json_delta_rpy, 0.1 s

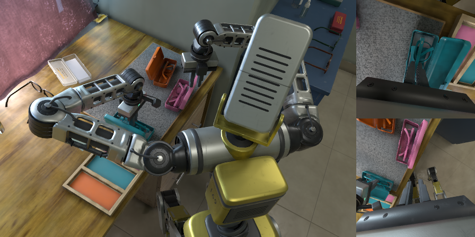R 342 25 200, 0 0 -100, -4 -100 0, 16. L 328 244 48, 0 0 -100, -75 66 0, 6. Base. Camera -368 340 961, 58 -22 -78, -24 -97 10

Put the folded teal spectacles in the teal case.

{"left": {"position": {"x": 0.1, "y": 0.3, "z": -3.8}, "grip": 0.14}}
